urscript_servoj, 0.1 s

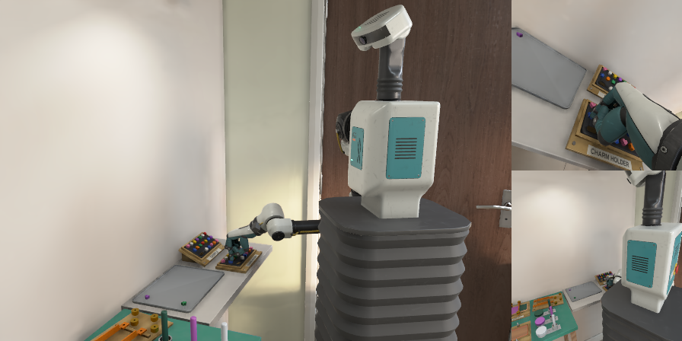R joints -17 11 107 -17 -47 44, 391 -326 861, 24 -2 -97, 86 -47 22, 0, tips 21 44 80, 18 45 124, 6 44 75, -10 40 66, -22 39 59. Torso joints 453. Base. Camera 451 1013 1445, -11 -98 -19, -99 11 0
servoj([-0.2903, 0.1889, 1.8712, -0.2942, -0.8177, 0.7700])
rq_move(255)
set_thumb([0.021, 0.044, 0.080])
set_index([0.018, 0.045, 0.124])
set_middle([0.006, 0.044, 0.075])
set_ring([-0.010, 0.040, 0.066])
set_little([-0.022, 0.039, 0.059])
set_torso([0.453])
set_base([0.000, 0.000, 0.0000])

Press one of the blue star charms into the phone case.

servoj([-0.2851, 0.1831, 1.8529, -0.2866, -0.8353, 0.7592])
set_index([0.017, 0.048, 0.125])
set_ring([-0.010, 0.040, 0.067])
set_base([0.000, 0.000, -0.0002])
